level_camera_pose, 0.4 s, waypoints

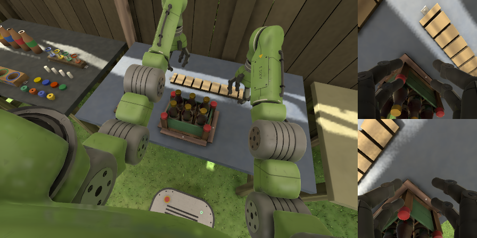R 266 527 445, 0 100 0, 45 0 -89, 45, tips 18 -31 147, 18 31 147, -18 30 147, -18 -31 147. L -15 482 596, 0 100 0, 89 0 45, 45, tips 19 31 147, 18 -31 147, -18 -31 147, -18 30 147. Base. Camera 697, 0 85 52, 100 0 0
R566632361500600500545500411045t500500500i500500500m500500500r500500500 L496621399500600500589500545045t500500500i500500500m500500500r500500500 B500500500

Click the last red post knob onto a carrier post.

done
